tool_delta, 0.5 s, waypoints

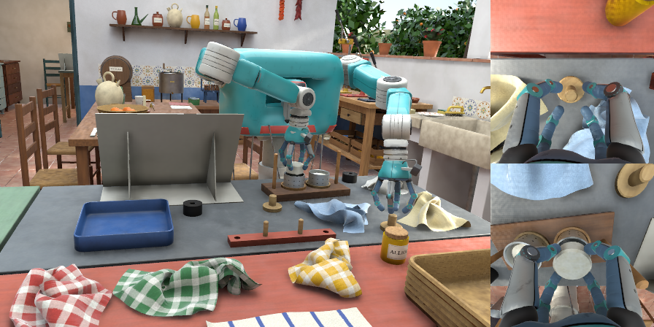R 176 351 1297, 0 100 1, -86 0 52, 51, tips 0 -32 124, 32 0 123, 0 32 123, -32 0 123. L 409 389 1039, 2 97 -23, -51 -19 -84, 43, tips 0 29 123, 28 0 123, 0 -28 122, -28 0 122. Base. Camera 452, 1 26 96, 100 -4 0

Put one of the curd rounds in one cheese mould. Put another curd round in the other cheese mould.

R500500515500501500486t500504498i494499499m500494499r507499498 L499496523501499500501t500499501i501500501m500499501r500500501 B500500500
